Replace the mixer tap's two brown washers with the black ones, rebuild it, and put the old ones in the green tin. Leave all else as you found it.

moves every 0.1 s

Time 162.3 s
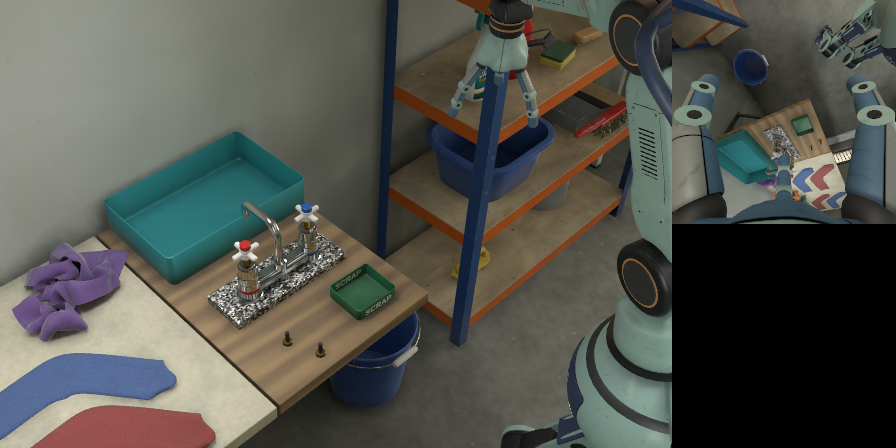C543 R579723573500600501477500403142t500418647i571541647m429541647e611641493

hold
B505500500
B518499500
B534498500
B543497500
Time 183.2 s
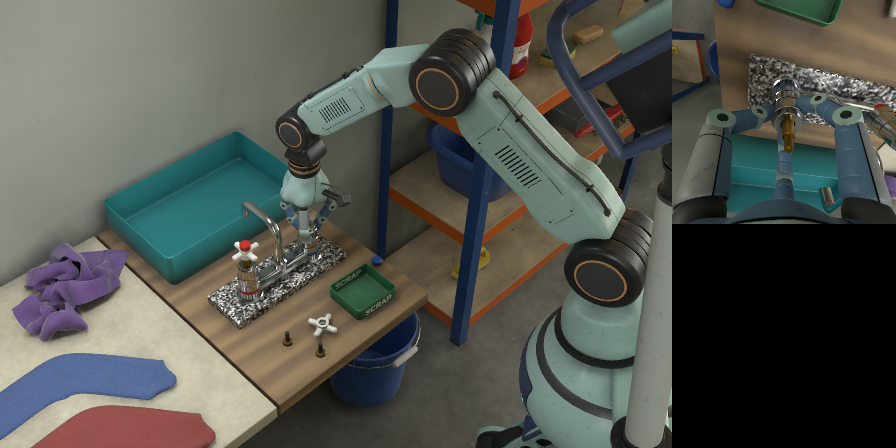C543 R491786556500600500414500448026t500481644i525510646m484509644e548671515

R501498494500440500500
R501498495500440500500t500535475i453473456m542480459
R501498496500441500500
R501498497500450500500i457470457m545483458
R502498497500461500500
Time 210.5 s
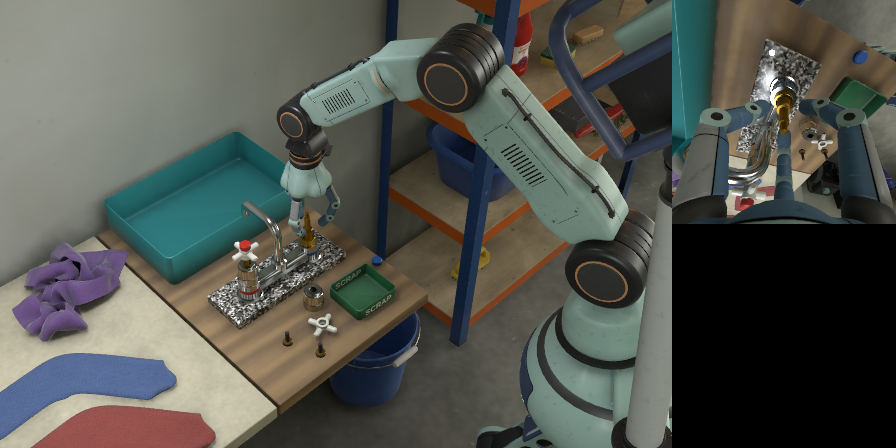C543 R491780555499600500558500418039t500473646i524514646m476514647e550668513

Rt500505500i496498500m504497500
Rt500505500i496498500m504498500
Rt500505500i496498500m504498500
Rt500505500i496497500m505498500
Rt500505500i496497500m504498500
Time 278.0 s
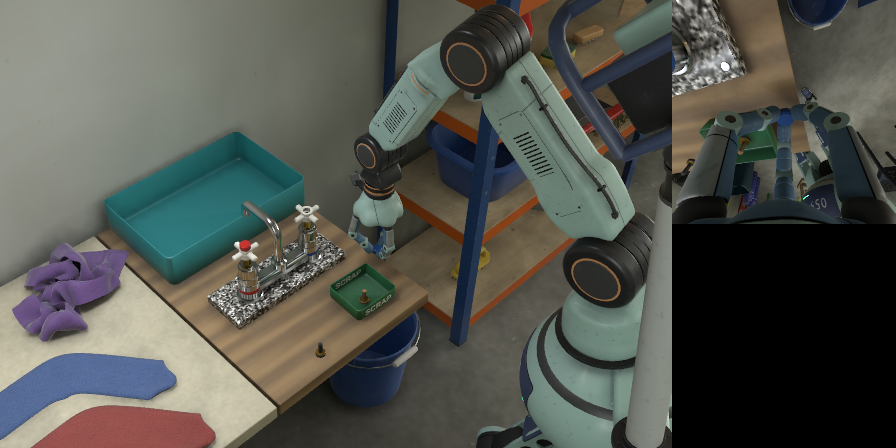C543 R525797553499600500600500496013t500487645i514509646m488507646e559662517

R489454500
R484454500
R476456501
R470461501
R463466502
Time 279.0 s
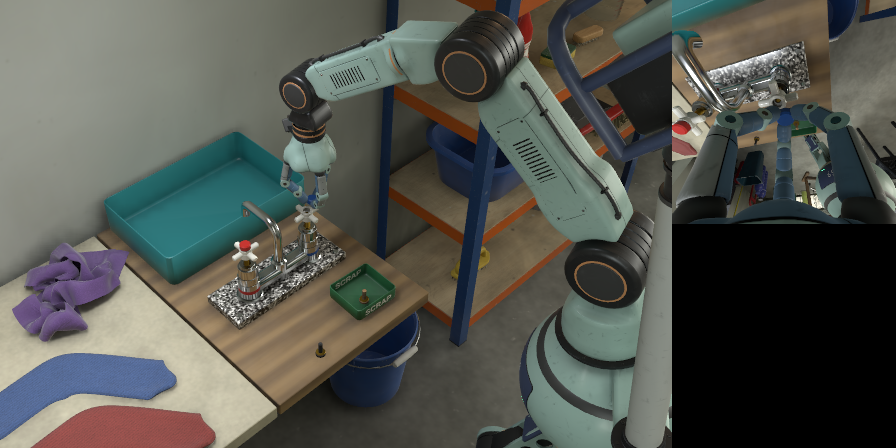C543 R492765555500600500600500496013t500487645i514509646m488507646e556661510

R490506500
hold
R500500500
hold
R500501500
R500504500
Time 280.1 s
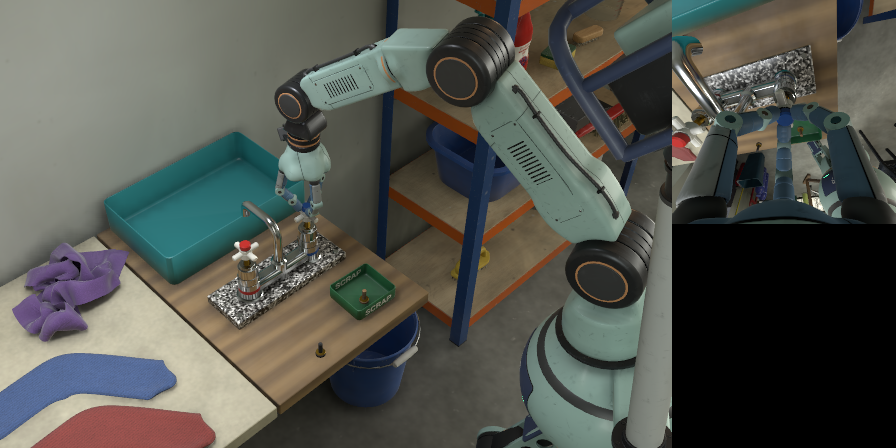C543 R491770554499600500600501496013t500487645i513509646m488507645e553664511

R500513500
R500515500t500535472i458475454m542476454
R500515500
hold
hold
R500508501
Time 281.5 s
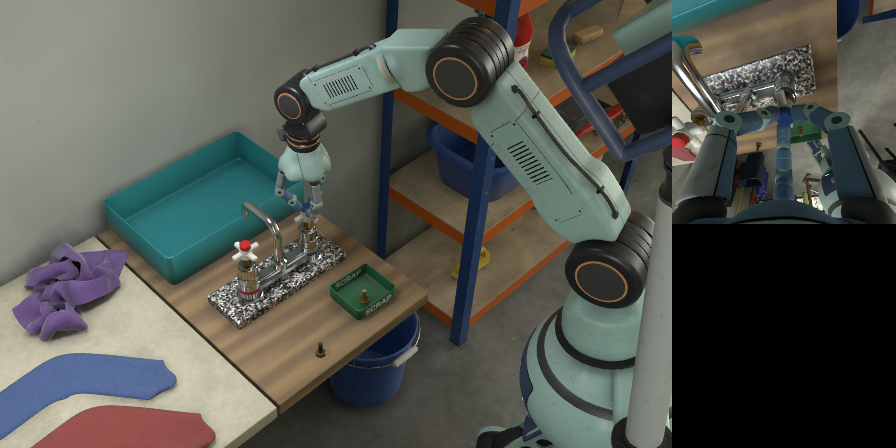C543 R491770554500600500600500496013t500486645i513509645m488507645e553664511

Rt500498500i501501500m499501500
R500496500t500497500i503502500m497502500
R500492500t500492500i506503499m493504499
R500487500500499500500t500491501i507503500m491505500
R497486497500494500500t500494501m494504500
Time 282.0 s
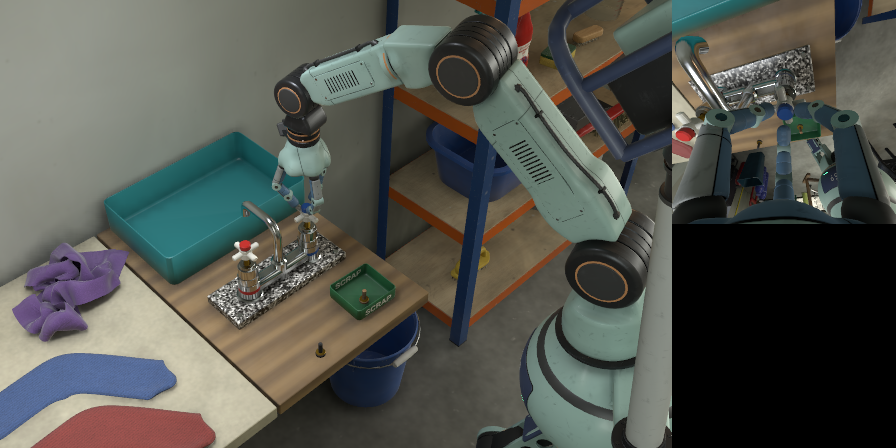C543 R490766554499600500600501496030t500477645i520512646m480511646e554663510

R492485492500487500500i503501501m497502501
R484487485500474500500t500499501
R478490479500463500500
R472493474500455500500
R470495472500451500500
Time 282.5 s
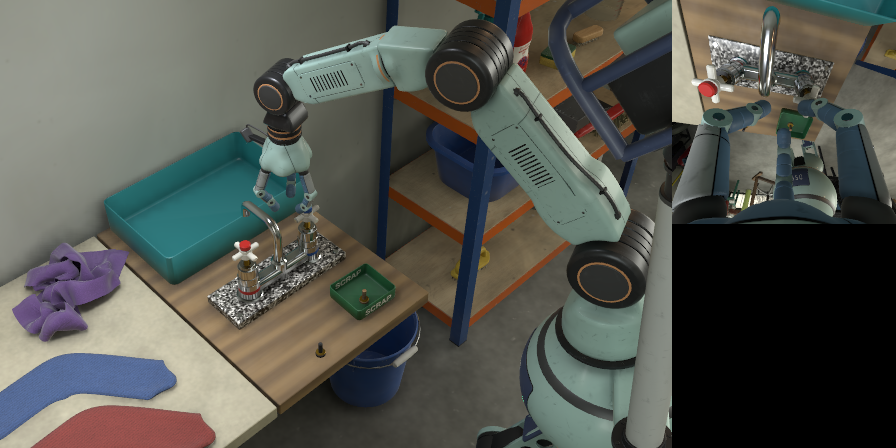C543 R483760547500600500592500540036t500474647i523514647m477513647e551663506

R470498471499450500500
R470501472499450500500
R472504474499454500500
R476506478500461500500
R483508484500472501500
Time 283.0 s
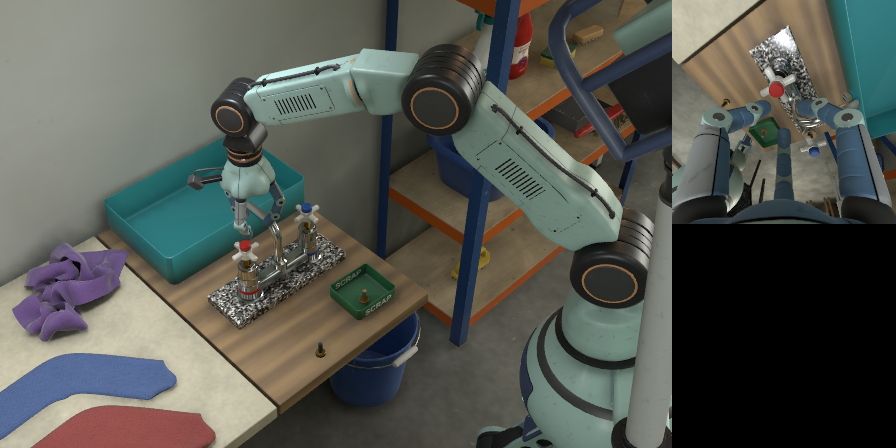C543 R465761531501600500520500598036t500474647i523513647m477513647e542671502

R490509490500483501500
R496506496499492500500
hold
hold
hold
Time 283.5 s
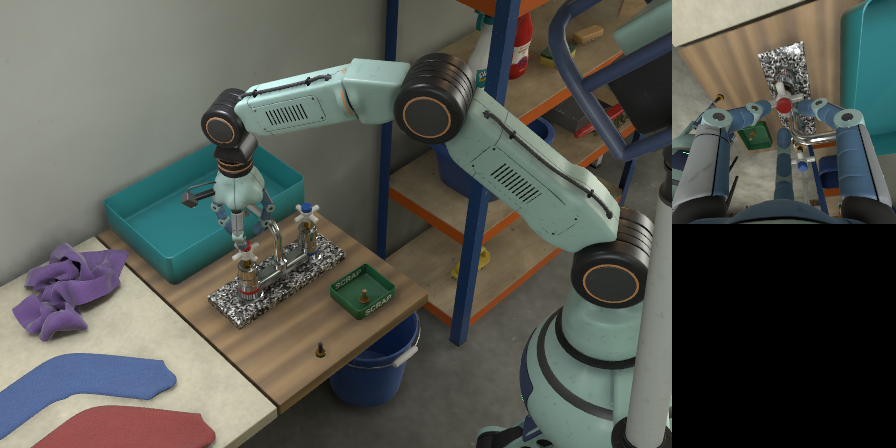C543 R463763529501600499504501600036t500474647i523513647m477513647e540673501

R501508500
R501516500500499500500
R500517501
R500513500
R500507500
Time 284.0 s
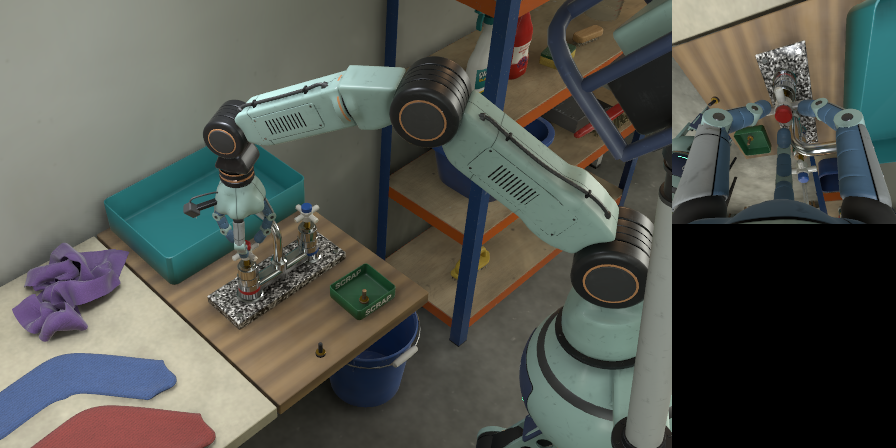C543 R463769529501600499503501600036t500474647i523513647m477513647e539675502

hold
hold
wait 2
Rt500505500i496497500m505497500
hold
Rt500505500i496497500m505497500
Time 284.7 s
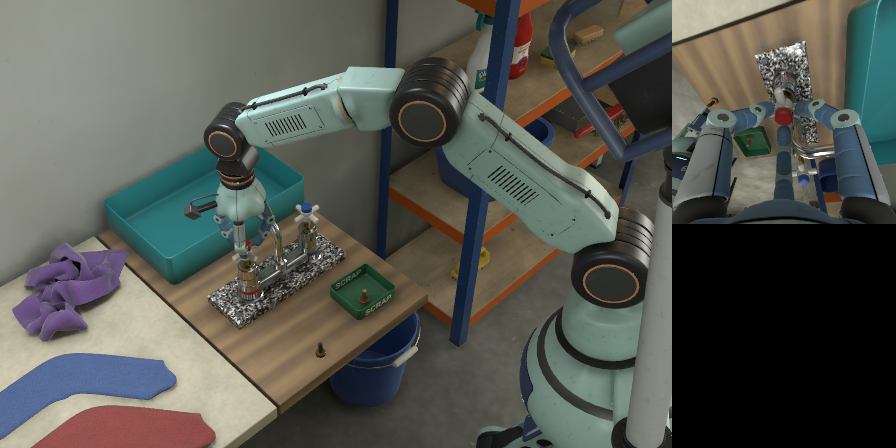C543 R463770529501600499503501600028t500479647i520511647m481511647e539675502

Rt500505500i495497500m505497500
Rt500505500i495498500m505497500
Rt500505500i495497500m505497500
Rt500500499i495497500m505497500
Rt500502499i498499499m502499499
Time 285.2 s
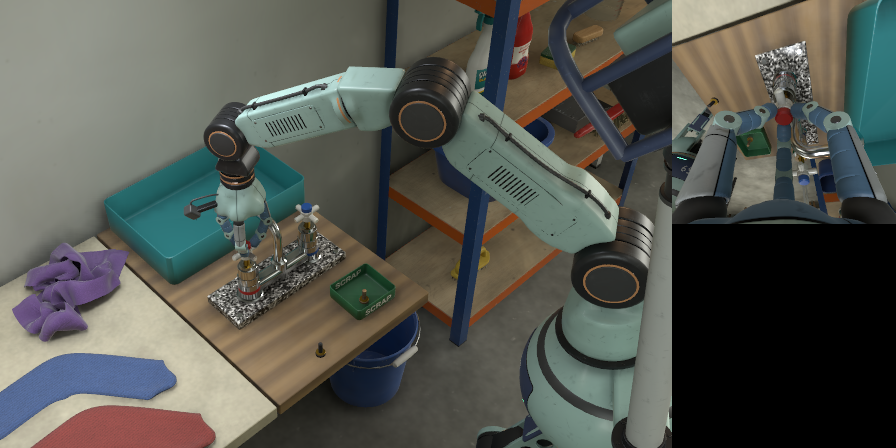C543 R463770529501600499503501600018t500482647i515509648m486508648e539675502

Rt500518491i479488487m521488486
Rt500533479i464479468m536479467
Rt500540468i457475451m543475450
Rt500539469m542475452
R500497500t500538470
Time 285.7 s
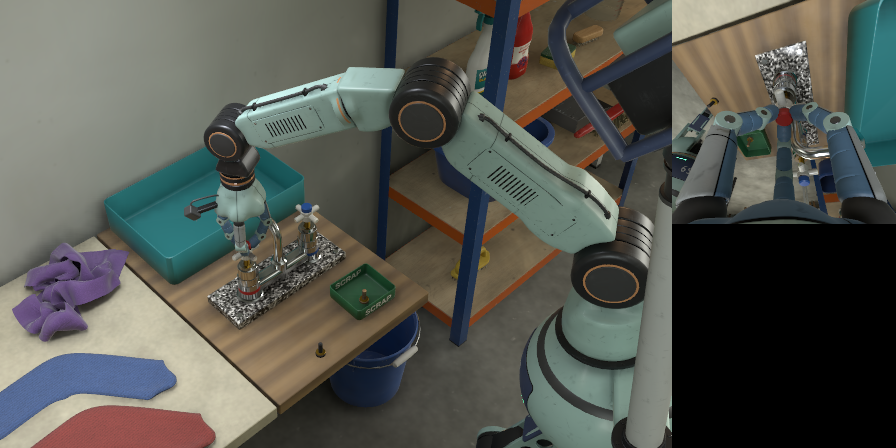C543 R463770529501600499503501600013t500485646i513508646m488507646e539675502

R500494500i458474453
R500491500
R500487500
R501488500
R500489500
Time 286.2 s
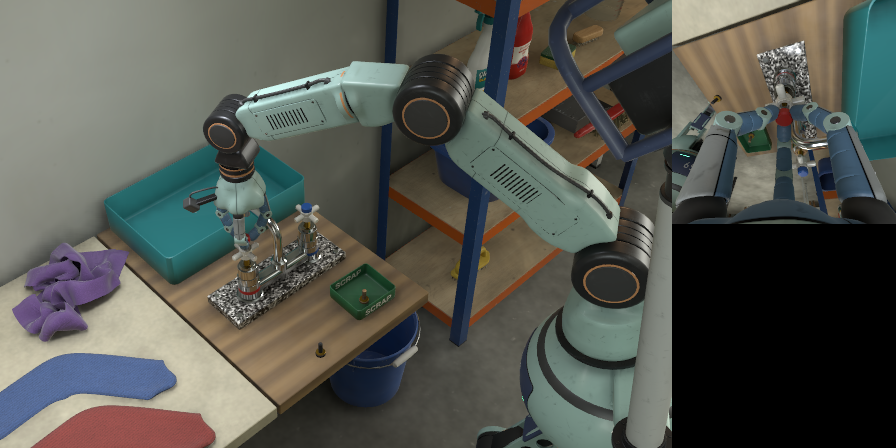C543 R463765529500600499503501600013t500485646i513509646m488507646e540673501

R500491500
hold
hold
hold
hold
R505496495t500536473i460474456m540476456
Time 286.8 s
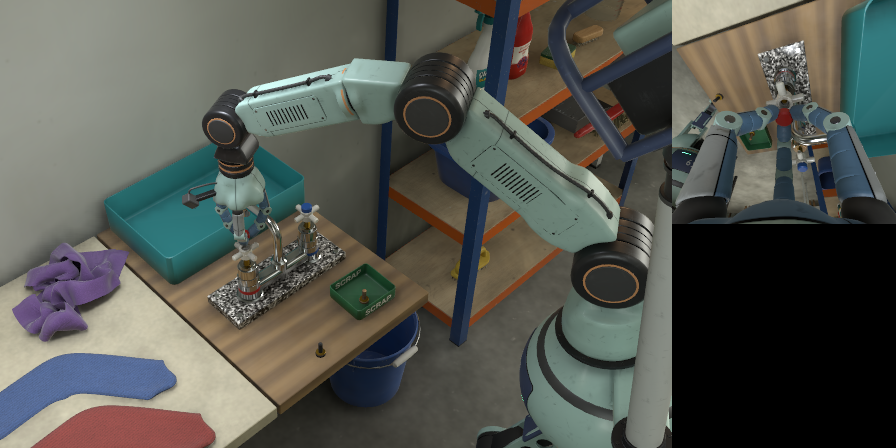C543 R463763529501600499503501600013t500485646i513509646m488507646e540673501

R511493489t500531478i464476465m536479465
R521500479t500526483i469479473m531482473
R529512471t500521488i475482480m525485481
R530523469t500515492i481486487m519489488
R527532472500500500500t500512495i486489491m514491492
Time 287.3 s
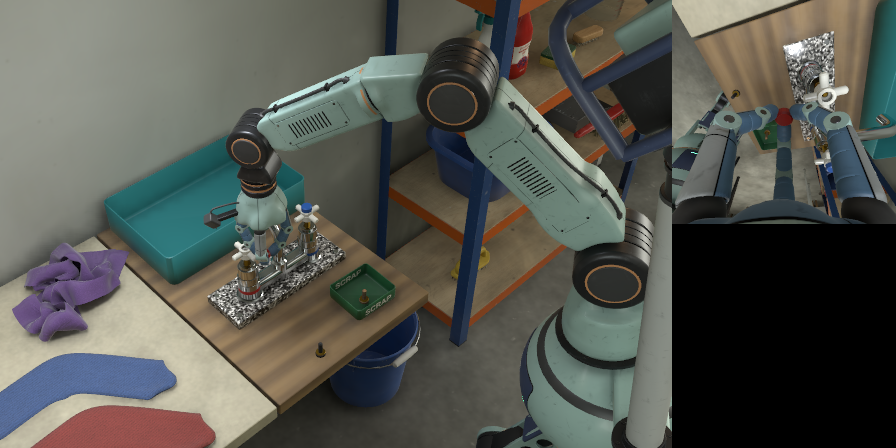C543 R473766519500600499503501600014t500484646i514508646m488507646e548663495

R522541477t500511495i487490492m512493493
R518545482t500510496i489492493m510494494
R514549487t500510496i490493494m509495495
R509549490t500509496m508495495
R505547494i491493495m508495496
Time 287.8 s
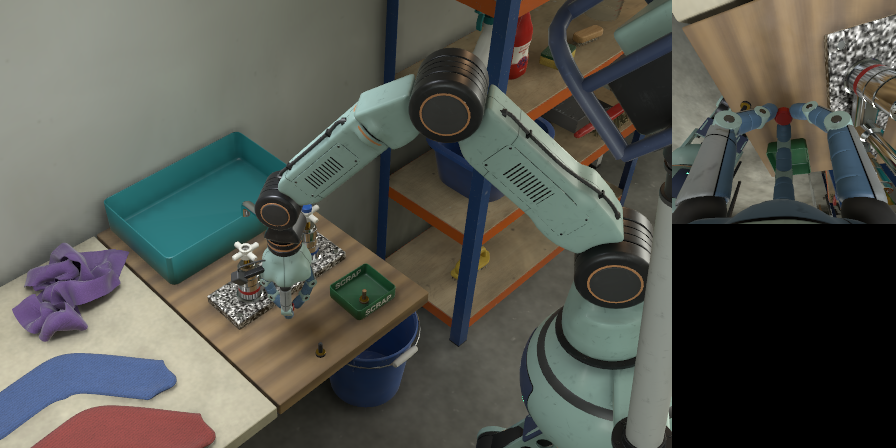C543 R483792508501600499503501600016t500483647i514508646m488507646e543667493

R502541498
R501529499t500508497i492494496m507495497
R500517500
R500507500
hold
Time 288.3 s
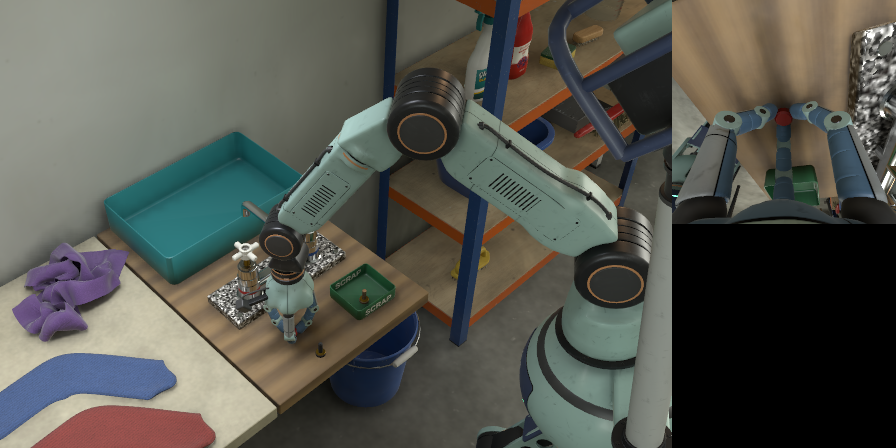C543 R484805507500600499503501600016t500483647i514508646m487507647e537675494

Rm507496496
hold
Rt500506498i494495497m505497497
Rt500502499i498498499m502499499
Rt500499500i501501500m499500500
R501500500t500497500i503501500m497501500
R500497500t500495500i504502500m496502500
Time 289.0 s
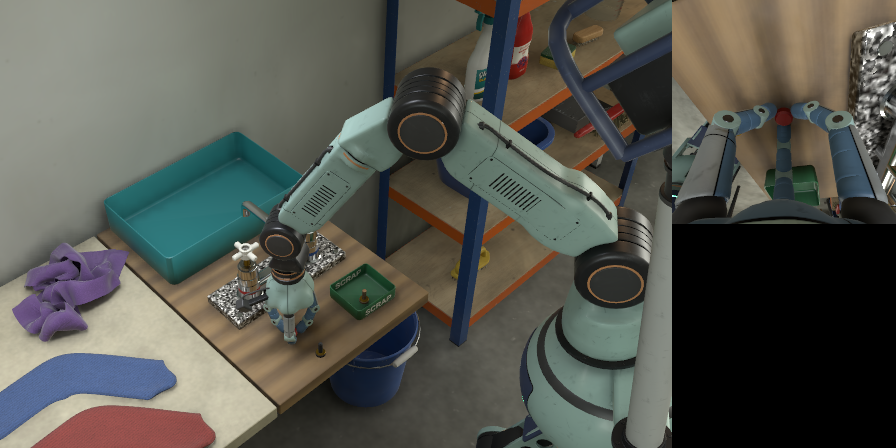C543 R484805507500600499503501600019t500481647i516509647m486508646e537675494

R500491500t500483499i515509500m484509500
R500483501t500484499m484510500
R500470501t500489500
R499458502
R497452504
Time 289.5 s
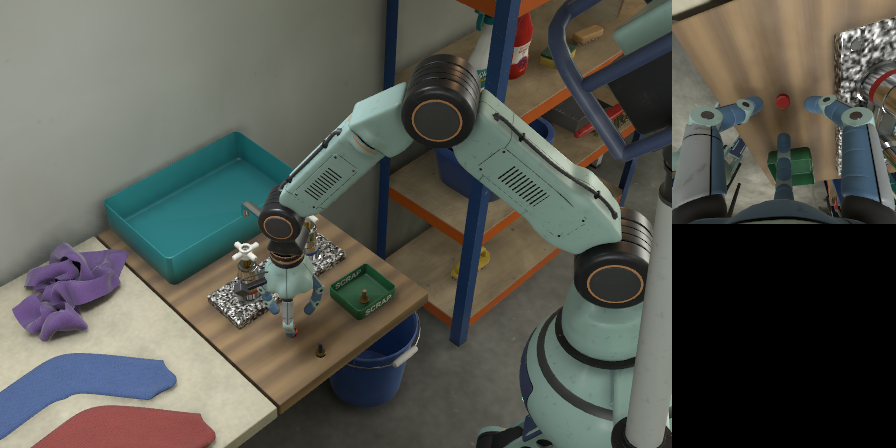C543 R483793507500600499503501600055t500464647i531517647m469518646e543667493

R494451507
R490453511
R486455515
R481460520
R477467526
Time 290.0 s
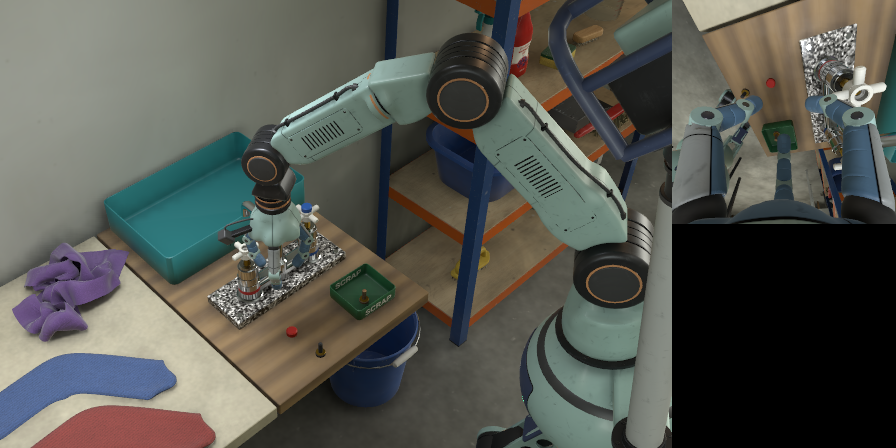C543 R477768514500600499503501600056t500464647i531518647m469518646e550661494

R472478532
R470491535
R473505530
R479515523
R489522512
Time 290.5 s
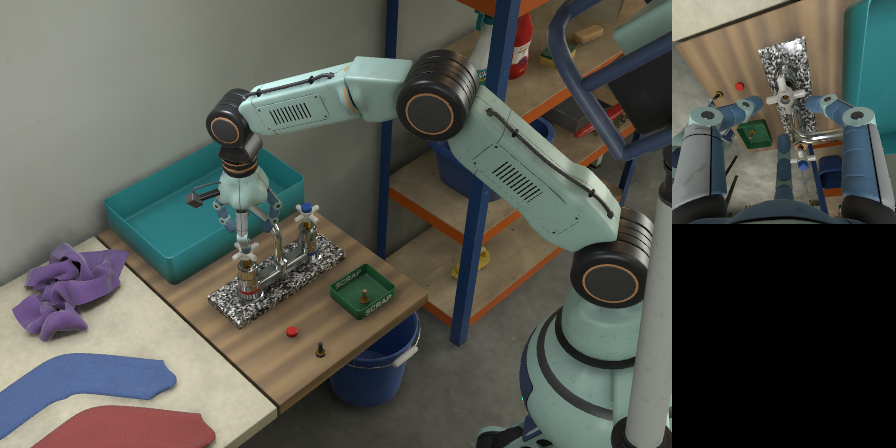C543 R464765530501600499503501600056t500464647i531518647m469518646e540673502

R497524504
R500520500
R500514500
R500507500
hold
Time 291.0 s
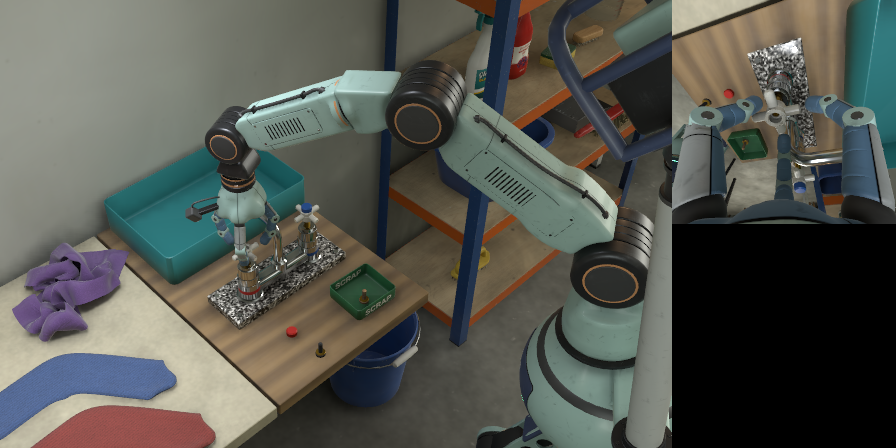C543 R463774532501600499503501600056t500464647i531518647m469518646e538677503

hold
hold
Rt500506500i496498500m504498500
hold
Rt500506500i496498500m504498500
Rt500506500i496498500m504498500
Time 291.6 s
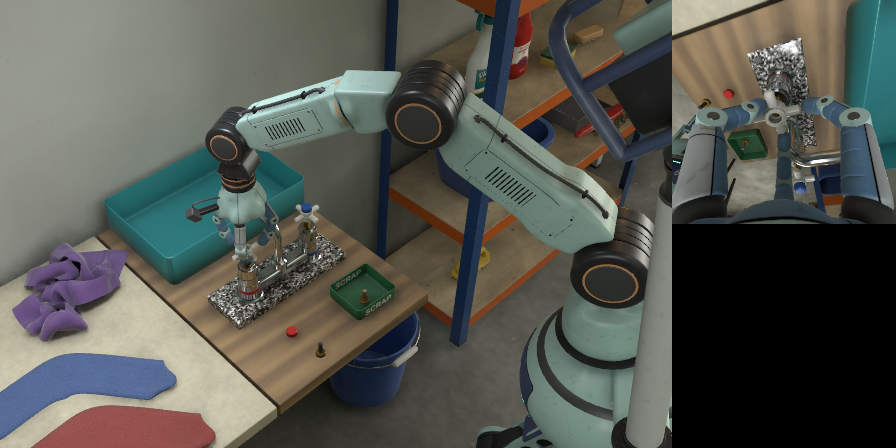C543 R463774531500600499503501600047t500470647i528516647m472516646e538677503

Rt500506500i496498500m504498500
Rt500501499i496497500m504498500
Rt500503499i497498499m502498499
R500501500t500507497i493495497m506496497
Rt500511496i489494495m510494496
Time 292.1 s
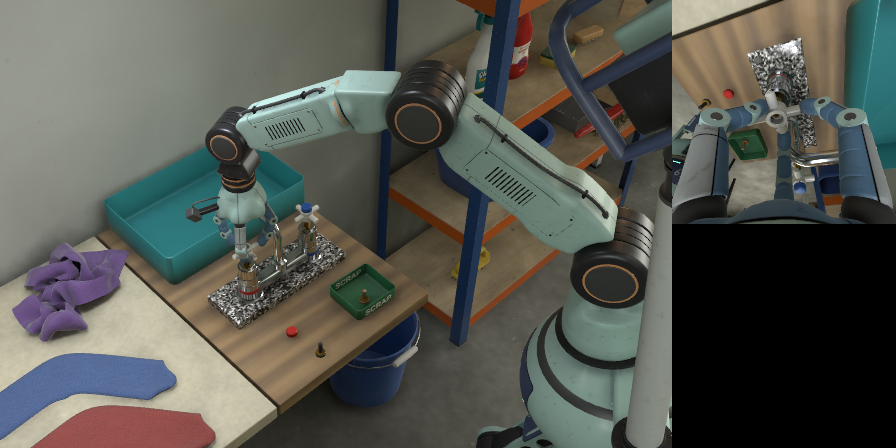C543 R463774531500600499503501600042t500472647i525515647m474515646e538677503

hold
R500497500i490493496
R500491500
R500485499t500509497
R500482496500499500500
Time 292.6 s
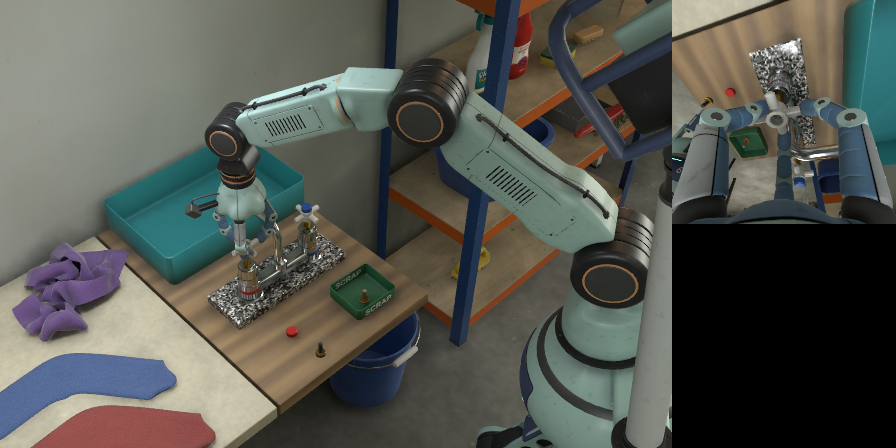C543 R463771531500600499503501600040t500473646i525515646m475515646e539676503

R500487487500496500500
R500499474500491500500
R501511464500488500500
R501522460500487500500
R501530461500487500500
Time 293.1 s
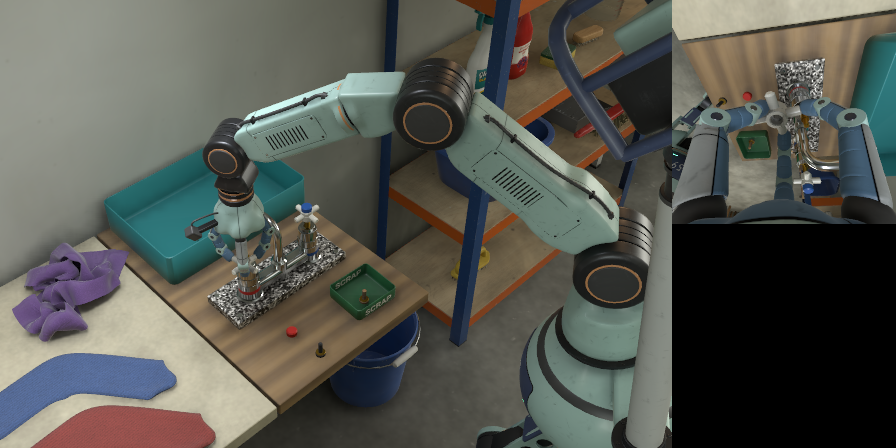C543 R463772517500600500487500599040t500473646i525515646m475515646e539673496

R500536464500488500500
R500541470500490500500
R500545477499492500500
R501545484499494500500
R500541491
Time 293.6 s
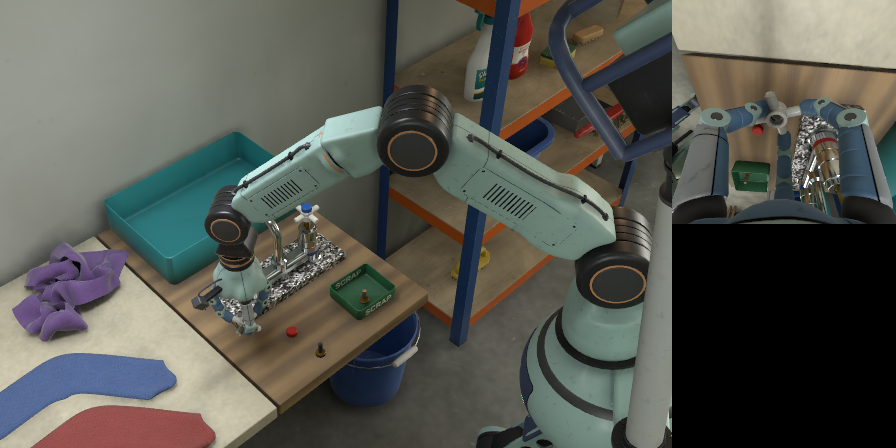C543 R463792503501600500470501595040t500473646i525515646m475515646e532681491

R500533497500499500500
R500522499
R500511500
R500504500
hold
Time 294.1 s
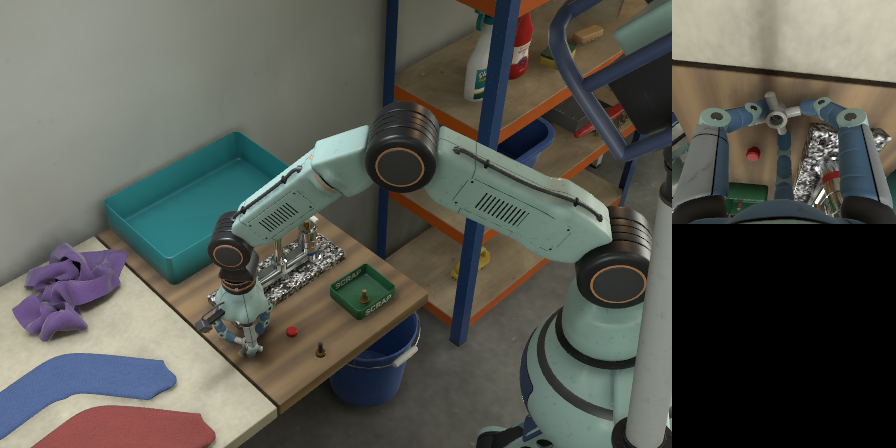C543 R463805501501600500469501595040t500473646i525515646m475515646e529687491

hold
Rt500507498i493494498m507495498
R500500500t500502499i498498499m503498499
R500499500t500499500i501501500m499501500
R500497500t500497500i503502500m497502500
R500491501t500497500i503502500m497502500
R500483501
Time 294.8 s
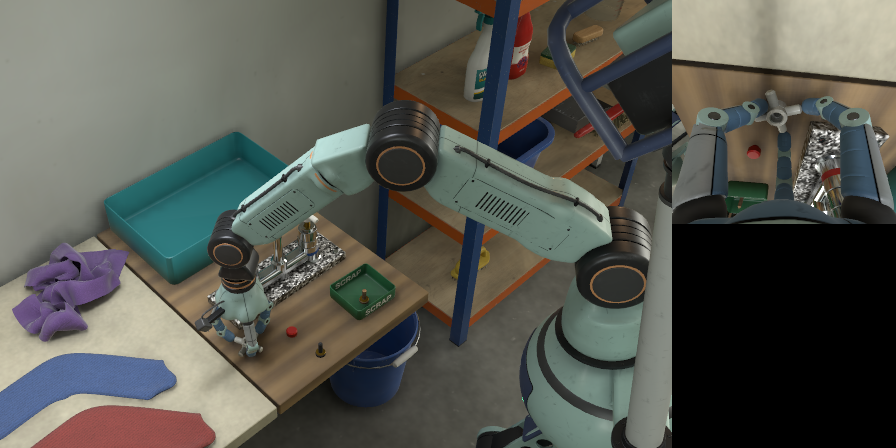C543 R463803501501600500469501595047t500470647i527516646m472516646e529685491

R500470502500503500500t500497500i501500500m499500500
R500458505500508500500
R500453512500517500500t500498500
R500454518500526500500
R500456525500535500500i501500500
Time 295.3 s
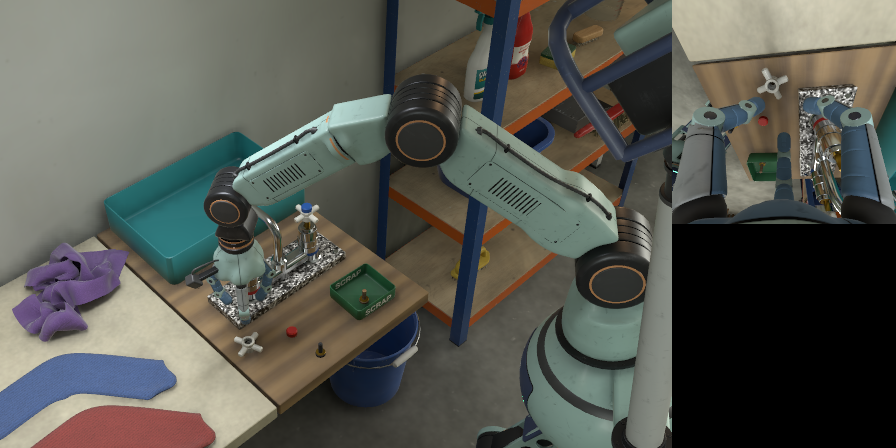C543 R463784505500600499487501599050t500467647i528517646m471517646e537675492

R499460529500542500500
R499467533500549499500
R499477535500551499500
R499492533501547500500
R499506528501540500500
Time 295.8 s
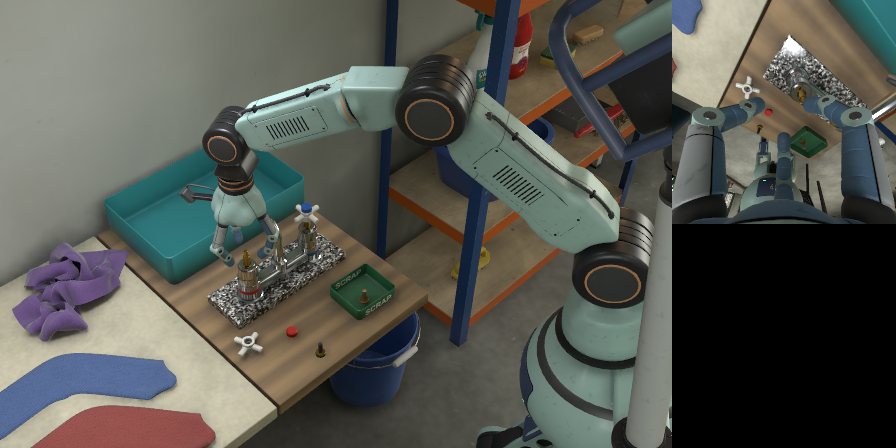C543 R463767524500600499571501570051t500467647i529517646m471517646e540672499

R500521517500526500500
R500531509500515500500
R500533504
R500530501
R500522500
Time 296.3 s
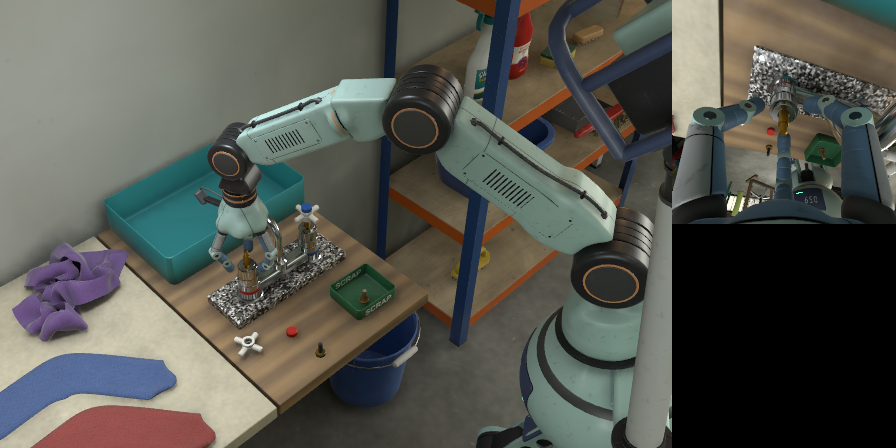C543 R463782529500600499587501549051t500467647i529517646m471517646e536679503

R500515499500500500500
R500508499
hold
hold
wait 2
Rt500505500i496498500m503498500
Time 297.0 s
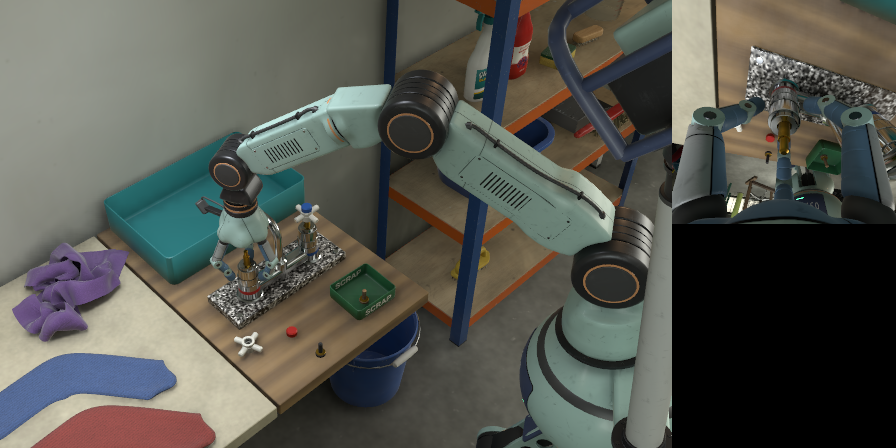C543 R463786529500600499587501549051t500467647i529517646m471517646e535681503

hold
Rt500505500i496498500m503498501
Rt500505500i496498500m503498501
Rt500505500i496498500m504498500
Rt500505500i496498500m505497500
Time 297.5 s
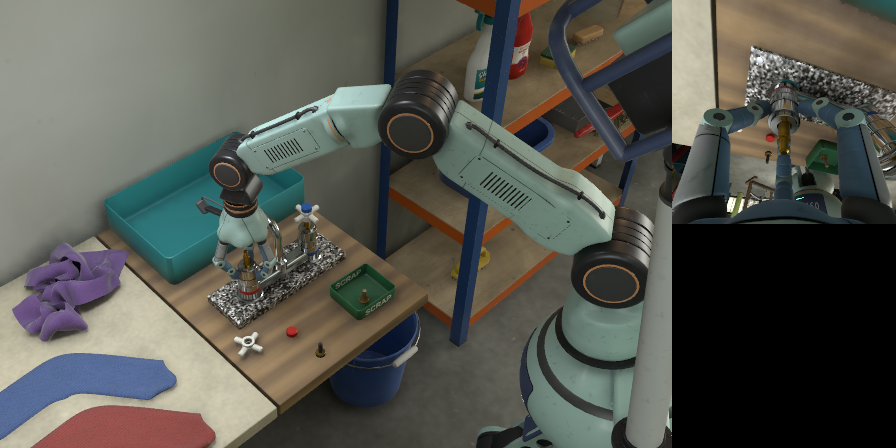C543 R463786529500600499587501549036t500475647i523513646m476514647e535681503

Rt500505500i496498500m505497500
Rt500500499i501500500m504498500
Rt500499500i501500500m505497500
Rt500517493i480488490m519489490
Rt500530484i465480477m533481476
Ri468481478m531482477
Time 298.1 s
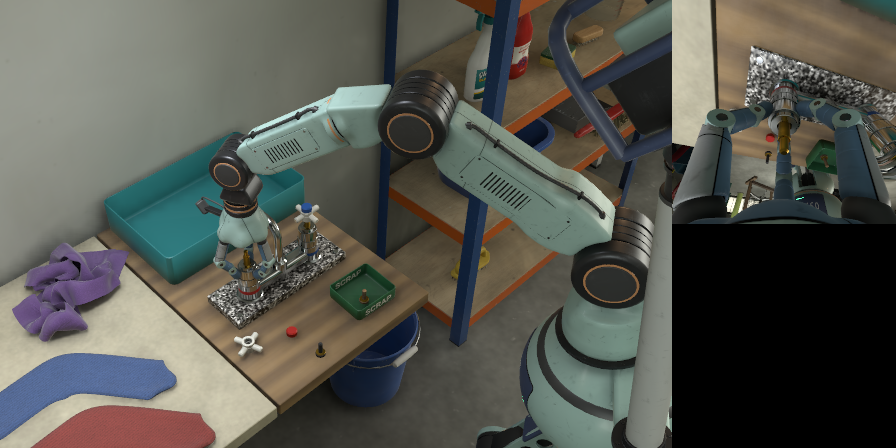C543 R463786529500600499587501549029t500478646i521512646m481511646e535681503

R500500501500496500500t500531482i465479474m534480473
R500499501500489500500
R500499500500482500500t500532481i464478472m537479470
R501499500500477500500t500535477i461476467m541478464
R501499500500471500500t500539473i461473462m546478457
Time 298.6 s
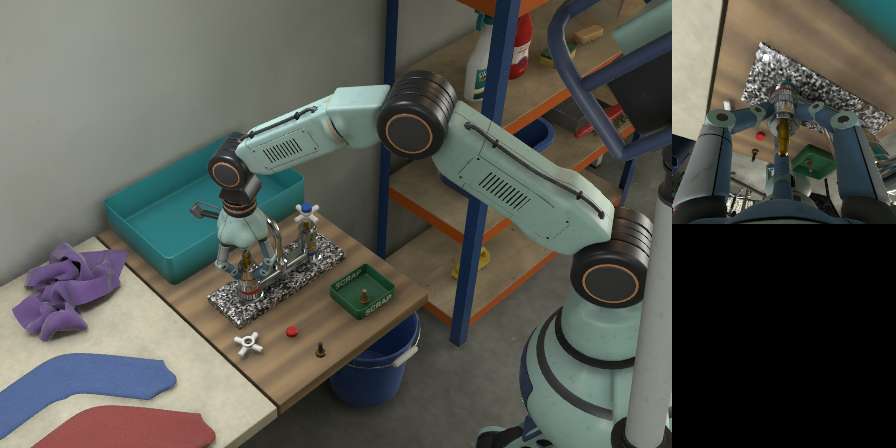C543 R462786529500600499574501568028t500478646i516514645m478507646e535681503

R502499499500465500500t500540471i462471460m549479454
R502499499500456500500
R502499499500448500500i463470461m549480455
R502499500500442500500
R502499500500440500500t500539472m548478454
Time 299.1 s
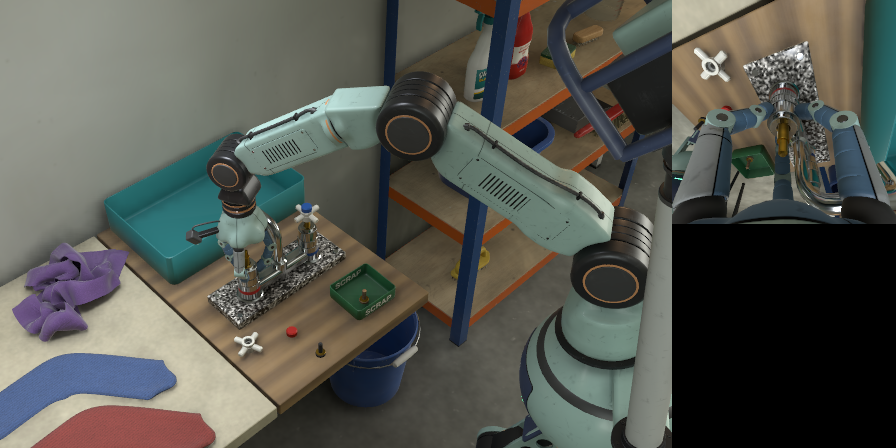C543 R462786529501600499499501600027t500479646i518512645m479509646e535682503

R501499501500440501500
R501499501500441501500
R501499501500441500500
R500499501500442500500i458474459
R500499501500441500500
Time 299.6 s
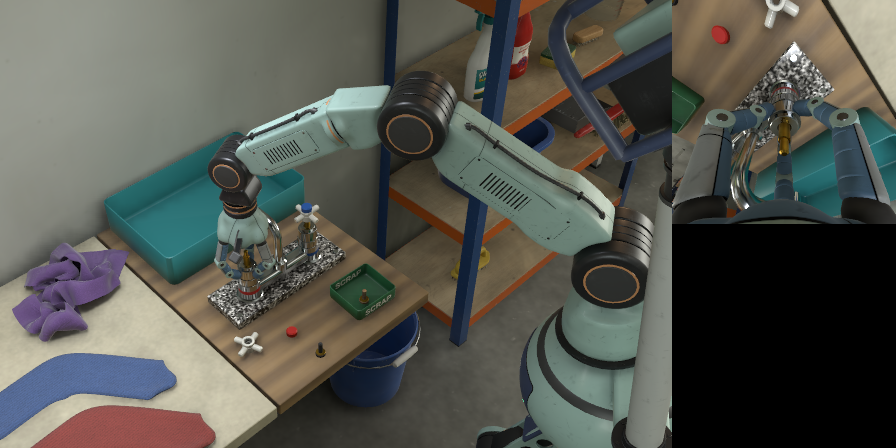C543 R463786529500600500411500546027t500479646i521508645m482511646e535681503

R500499501500441500500i456477459m544475455
R499499500500442500500
R499498500500442500500i454480459m542472456
R500498499500441500500
R500498499500442500500
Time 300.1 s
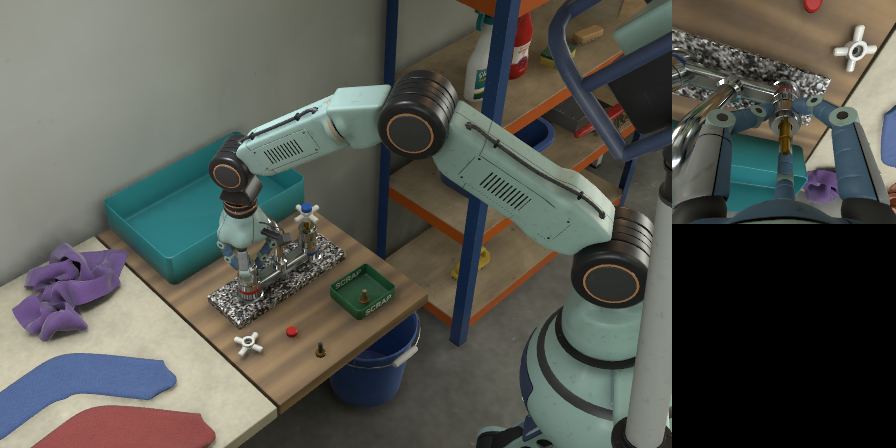C543 R463786529500600501418500442027t500479645i522507645m483512646e535681503

R500498499500441500500
R500498499500441500500i454481459m542472456
R500498499500442500500
R501498500500442500500
R501498500500446500500
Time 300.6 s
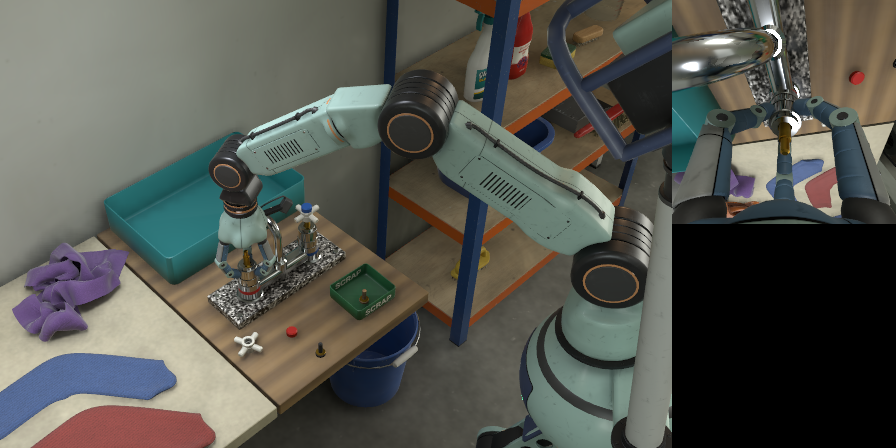C543 R463786529499600500513501401027t500479645i521508645m482511646e535681503

R501499500500456500500
R501499500500471500500i454481459m543472456
R501498500500486500500
hold
hold
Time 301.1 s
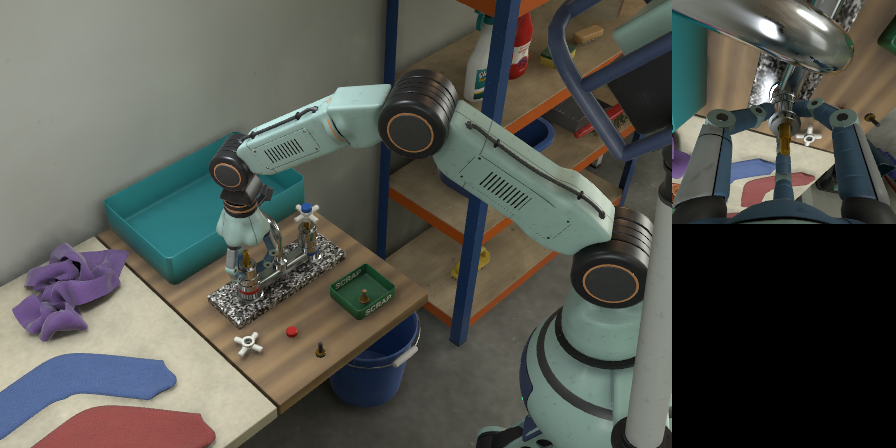C543 R463786529499600500556500417027t500479645i519509645m480510646e535681503

Rt500529483i465483475m536478472
R500499499500502500500t500511496i486494494m514491494
R500499499500506500500t500499500i501500500m499500500
R500499499500511500500t500497500i502502500m498501500
R500500500500522500500t500496500i503503500m496502500
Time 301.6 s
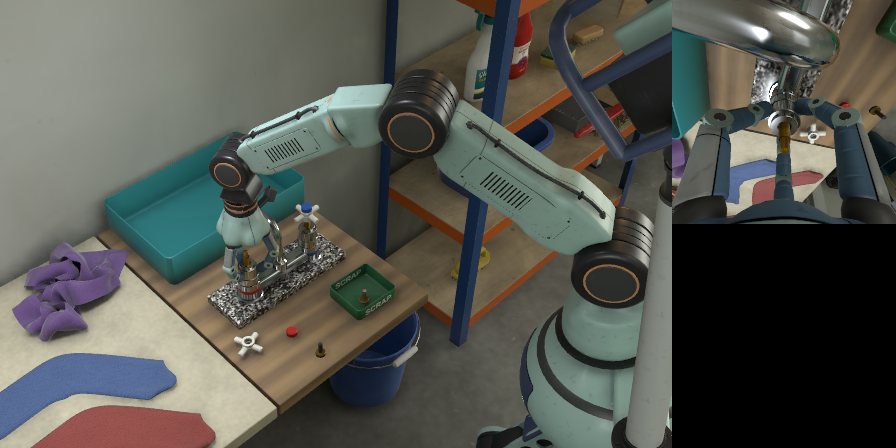C543 R463785529499600500549500413033t500476646i522510646m478512647e535681503

R500500500500534500500t500495500i503505500m496503500
R500500500500546500500i503505500
R500500500500553499500i502503500
R500500500500557499500t500499500
R500500500501557500500
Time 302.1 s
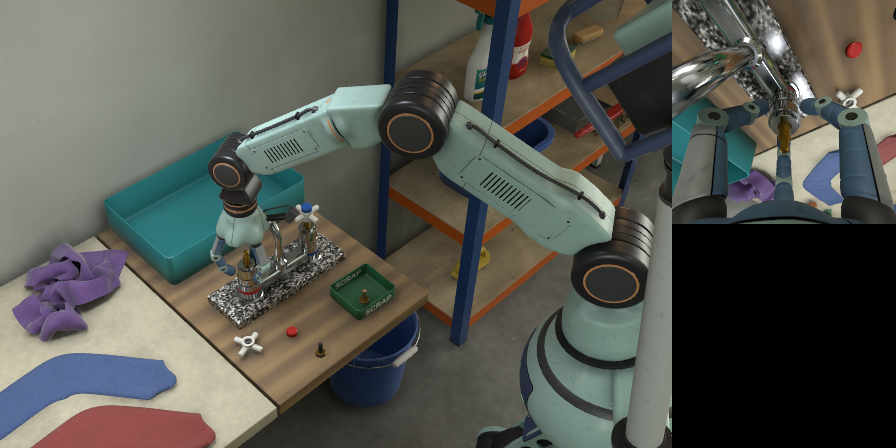C543 R463785529500600500457500410043t500471646i526515646m474515647e535681503

R500500500501558500500
R500500500500558500500
R500500500500558500500
R500500500500559500500
R500500500500558500500
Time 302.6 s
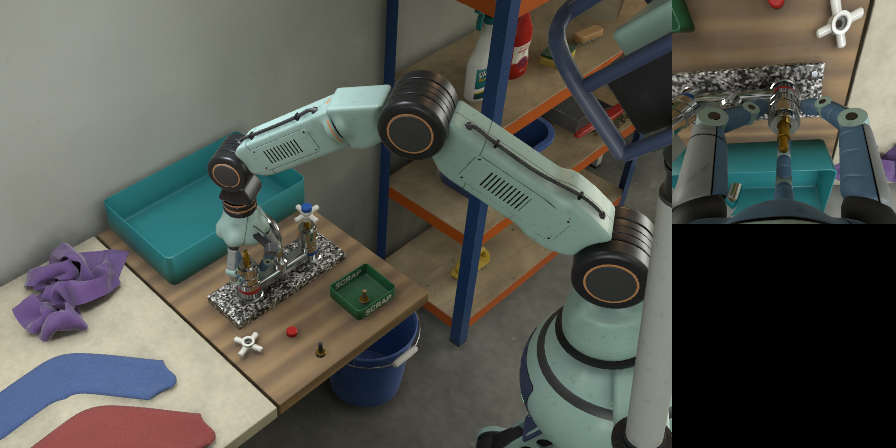C543 R463785529500600501400500496043t500471646i526515646m474515647e535681502

R500500500500557500500
R500500500500557500500
R500500500500558500500
R500500500500557500500
R500500500500557500500
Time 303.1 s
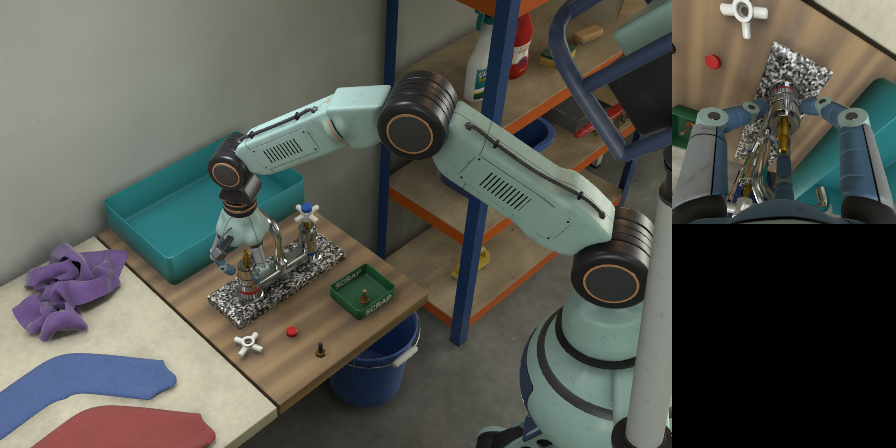C543 R463785529500600500449501586043t500471646i526515646m474515647e535681503

R500500500500558500500
R500500500500558500500
R500500500500558500500
R500500500500558500500
R500500500501558500500
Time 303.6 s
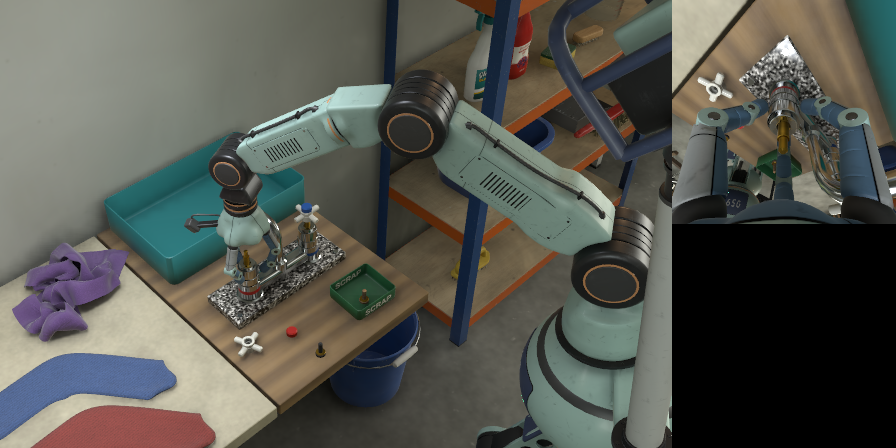C543 R463785529500600499542501591043t500471646i526515646m474515647e535681503

R500500500501556499500
R500500500500548500500
R500500500500537500500
R500499500500521500500
hold
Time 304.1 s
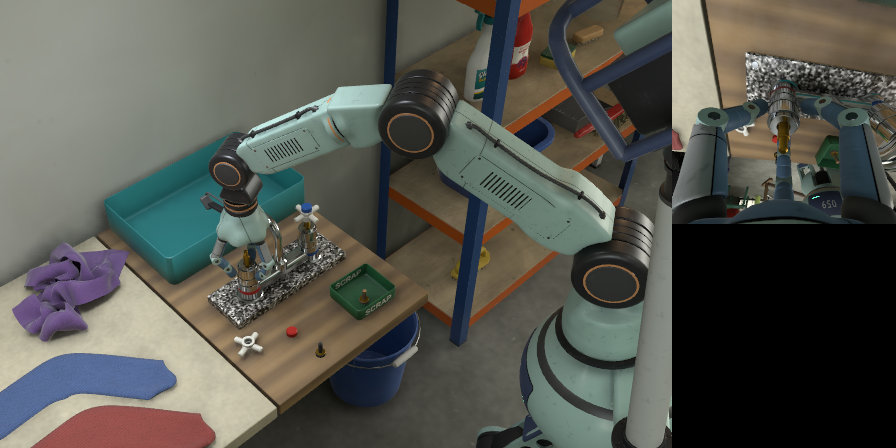C543 R463785529500600500593501536043t500471646i526515646m474515647e535681503

R500500500500501500500
hold
Rt500504501i496498501m505497500
hold
Rt500505500i496498500m505497500
Rt500506500i495497500m505497500
